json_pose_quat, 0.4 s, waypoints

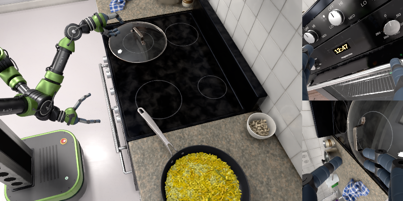R 653 261 1067, 77 27 -58, -54 -19 -82, 36, tips 0 -27 146, 12 26 146, -12 26 146. L 437 14 772, 97 22 -8, 13 -78 -61, 126, tips 0 75 145, 12 -73 147, -12 -74 146. Camera 549 -731 1901, 15 53 -84, 97 -26 1
{"right": {"position": [0.653, 0.261, 1.067], "rotation": [0.375, -0.725, 0.512, -0.267], "gripper": 0.036, "thumb": [0.000, -0.027, 0.146], "index": [0.012, 0.026, 0.146], "middle": [-0.012, 0.026, 0.146]}, "left": {"position": [0.437, 0.014, 0.772], "rotation": [0.290, -0.716, 0.159, -0.615], "gripper": 0.126, "thumb": [0.000, 0.075, 0.145], "index": [0.012, -0.073, 0.147], "middle": [-0.012, -0.074, 0.146]}}

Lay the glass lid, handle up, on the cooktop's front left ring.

{"done": true}
